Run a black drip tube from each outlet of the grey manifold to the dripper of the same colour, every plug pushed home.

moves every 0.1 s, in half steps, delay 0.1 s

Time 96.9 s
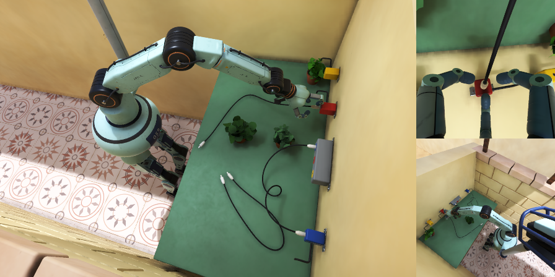C560 R575723401570572500551451571042t500471633i525514632m475515633e457632405

hold
hold
hold
hold
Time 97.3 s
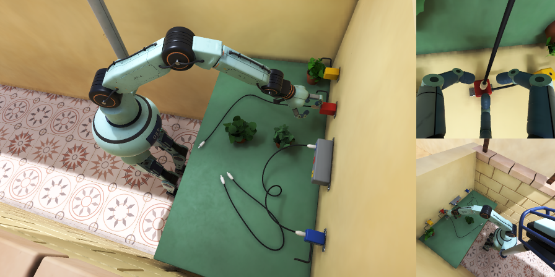C560 R575723401570572502550449570042t500471633i525514632m475515633e457632404

hold
R500504500494504487500t500506500i496498500m504497500
R502506499489508476500
R503504501487510470500i496498500m504498500
R502502503487510470500t500503500i496498500m504498500
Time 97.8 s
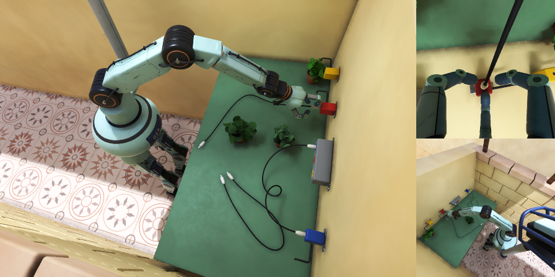C560 R575724401577563496547448571033t500476633i522513632m478512633e457631405

R501502502484508470500t500503500i496498500m504498500
R502504499482508471500i496498500m504498500
R503504501485510471500t500503500i496497500m504498500
R503504501485510471500t500503500i496497500m504497500
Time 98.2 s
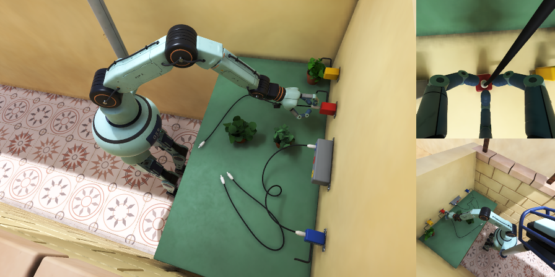C560 R576724400588544484540447575025t500479633i518511632m483510633e458634409

R502504499482510471500t500504500i496497500m504497500
R500504500483510473500t500504500i496498500m504497500
R501502502490506482500t500504500i496498500m505498500
Rt500505499i496498500m505498500
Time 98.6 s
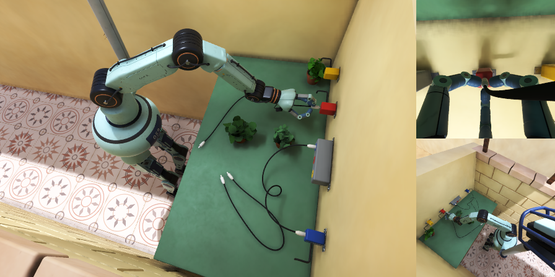C560 R576724400594523474535448578013t500485633i512507632m488507633e461642413

Rt500505499i496498500m500500499
Rt500502499i496498500
Rt500499499i498499500m499500499
Rt500506496i493495494m509495494
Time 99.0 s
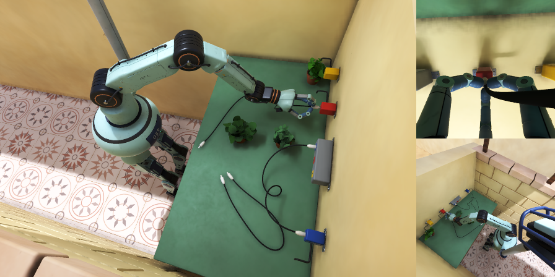C560 R576724400594523473535448578009t500487633i509506633m488507632e461642413

R499498498502498503500t500509494i491494491m513493492
R498496497504494512500i490494491m513492491
R502496496504494512500t500511493i488492489m515491489
R507498495502496506500t500513491i486491487m517490486
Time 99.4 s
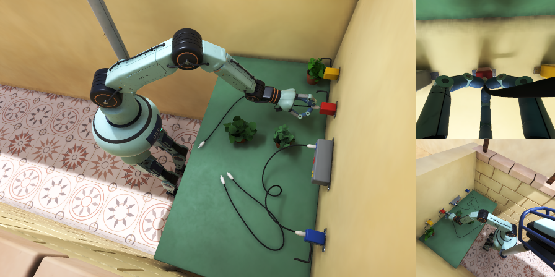C560 R576723400593528476535448578008t500487633i509505632m489507633e461640412

R512500496t500514490i484490485m519488484
R516500499t500516488i481490483m521487482
R518500497t500518486i479488479m523486479
R517502496
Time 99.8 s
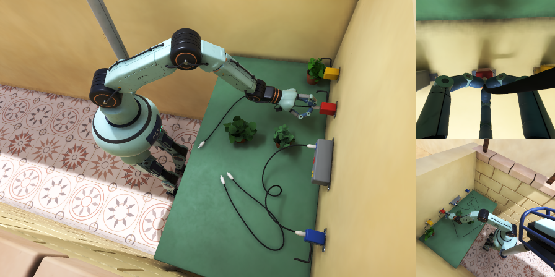C560 R577723400593529477535449578008t500487632i509505632m489507632e460640411

R517502493
hold
R514500495
hold
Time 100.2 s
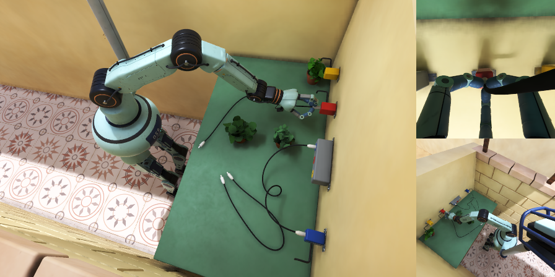C560 R577723399593529477535449578008t500487632i509505632m489507632e461640411

R517498496
R518500497
R518502497500500500500
R518502495
R514502495
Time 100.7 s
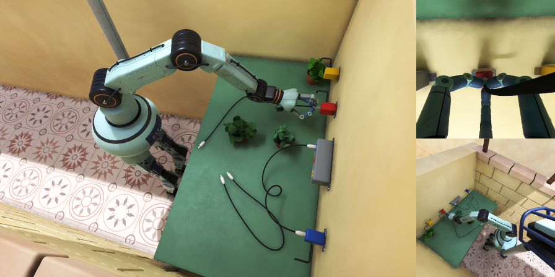C560 R578723399593529477536449578008t500487632i509505632m489507632e461640411

R508502497
R503502498
hold
hold
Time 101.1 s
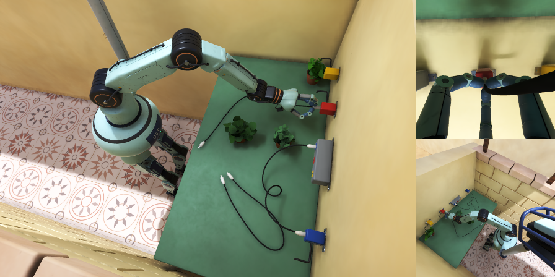C560 R577723399593529477535449578008t500487633i509505632m489507632e461640411

R504502499i479488479
R502502499t500511491i486492486m516490486
R494500502502498503500t500499497i500500496m502498496
R485498503506498508500t500490501i510507500m491504500
R482492505511496516500t500487502i513508501m489506500
R483484504518494522500t500490501
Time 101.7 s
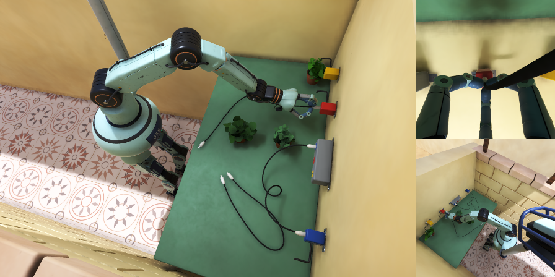C560 R576723400592532479536448577011t500485631i511506630m489506630e460638411

R487482502520494525500t500496500i505503501m495503501
R488482501521494527500
R491478501521494527500
R492476503521496527500t500501500
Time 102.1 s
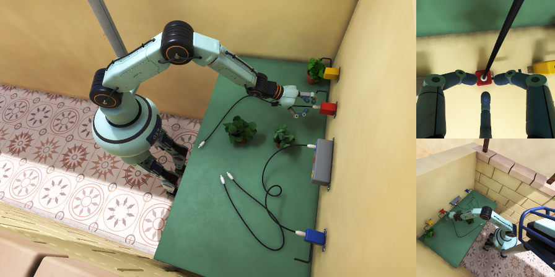C560 R573720401585552490543444571033t500475633i521512632m479512632e454627407

R491472501519498528500
R492470498518498529500
R494466502517498527500
R494464502514498524500
